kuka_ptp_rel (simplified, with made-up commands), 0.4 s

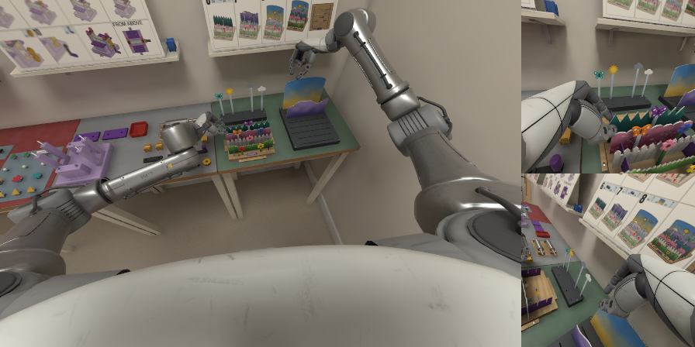R joints 53 42 -24 82 77 -68 -6, 786 -217 229, 3 29 -96, 76 62 21, 4, tips 16 36 134, 17 65 135, 7 47 80, -11 43 71. L joints 34 45 -59 113 6 -48 106, 651 84 93, 21 -60 -77, -97 -19 -12, 3, tips 16 -37 134, 17 -66 135, 7 -47 75, -11 -43 69. Torso joints 758. Base. Camera 124 -8 620, 50 -5 -86, -11 -99 0

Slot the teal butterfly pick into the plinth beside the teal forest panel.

R: PTP_REL {A1 0.16, A2 -5.28, A3 -6.26, A4 6.79, A5 -18.22, A6 2.76, A7 18.11}
L: PTP_REL {A1 6.90, A2 10.37, A3 -2.52, A4 1.29, A5 17.22, A6 8.04, A7 -8.93}
L: GRIP(4.5)
L: SET_middle({middle_x 0.0, middle_y -0.4, middle_z 1.9})
L: SET_ring({ring_x 0.0, ring_y 0.7, ring_z 1.2})
